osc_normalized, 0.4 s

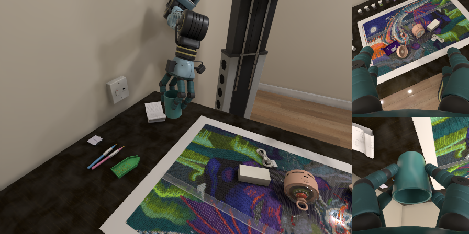R 301 -473 146, 16 -30 -94, 91 40 2, 38, tips 19 -25 130, 19 29 131, -19 29 131, -19 -25 130. L 509 33 305, 35 -65 -67, -92 -37 -13, 112, tips 19 66 131, 19 -66 131, -19 -66 131, -19 66 131. Camera 795 -571 444, -80 17 -58, 22 98 -1

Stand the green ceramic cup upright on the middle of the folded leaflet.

[-0.566, -0.191, 0.016, 0.023, 0.014, -0.435, 0.58, 0.000, 0.000, 0.000, 0.000, 0.000, 0.000, 0.000, 0.000, 0.000, 0.000, 0.000, 0.000, 0.000, 0.000, 0.000, 0.000, 0.000, 0.000, -1.00, 0.000, 0.000, 0.000, 0.000, 0.000, 0.000, 0.000, 0.000, 0.000, 0.000, 0.000, 0.000]
